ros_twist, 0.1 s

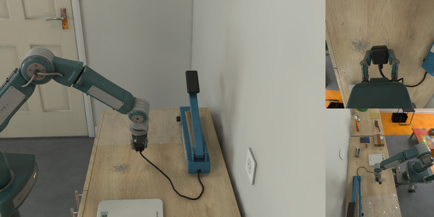R 546 183 96, -8 30 -95, 96 28 0, 35. Base. Camera 755 -975 916, -9 87 -49, 100 9 -1

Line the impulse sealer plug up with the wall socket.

twist: {linear: {x: 0.037, y: -0.036, z: 0.050}, angular: {x: 0.37, y: -0.21, z: -0.34}}
gripper: {position: 0.000}
cmd_vel: {linear: {x: 0.000, y: 0.000}, angular: {z: 0.00}}
